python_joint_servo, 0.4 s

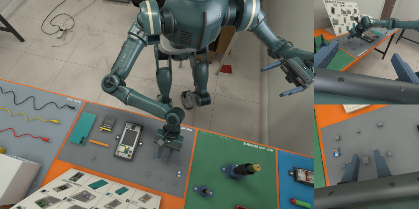R joints 66 40 -71 96 -145 89 80, 593 -252 48, 54 -30 -78, -49 -87 0, 31. L joints 27 47 1 108 -55 76 -49, 424 201 260, 13 -98 -12, -99 -13 -3, 110. Torso joints 292. Base. Camera 701 -282 797, -44 5 -90, 17 98 -2
right.servo_j([1.158, 0.695, -1.233, 1.673, -2.537, 1.552, 1.402])
right.gripper.move(0.031)
left.servo_j([0.463, 0.825, 0.021, 1.893, -0.953, 1.331, -0.854])
left.gripper.move(0.110)
torso.move(0.292)
base.move(0.000, 0.000, 0.000)

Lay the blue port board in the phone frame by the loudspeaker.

right.servo_j([1.207, 0.456, -1.261, 1.347, -2.594, 1.486, 1.373])
